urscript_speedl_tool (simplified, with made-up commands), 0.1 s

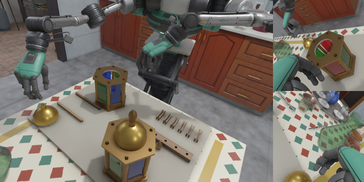R -297 376 458, 0 100 1, -9 1 -100, 38, tips 15 20 124, 24 73 125, 7 73 125, -10 40 66, -21 39 59. L 79 313 575, -1 100 1, 99 1 17, 30, tips 15 -24 124, 24 -69 125, 6 -70 125, -10 -40 66, -21 -39 59. Base. Camera 515, 6 60 80, 99 -10 0

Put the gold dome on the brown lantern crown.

right: speedl(in_tool([-0.014, 0.006, 0.066, 0.00, 0.00, 0.00]), a=5)
right: rq_move(153)
right: set_thumb([0.000, 0.000, 0.000])
right: set_index([0.000, 0.000, 0.000])
right: set_middle([0.000, 0.000, 0.000])
right: set_ring([0.000, 0.000, 0.000])
right: set_little([0.000, 0.000, 0.000])
left: speedl(in_tool([0.000, 0.000, 0.000, 0.00, 0.00, 0.00]), a=5)
left: rq_move(175)
left: set_thumb([0.000, 0.000, 0.000])
left: set_index([0.000, 0.000, 0.000])
left: set_middle([0.000, 0.000, 0.000])
left: set_ring([0.000, 0.000, 0.000])
left: set_little([0.000, 0.000, 0.000])
set_base([0.000, 0.000, 0.00])
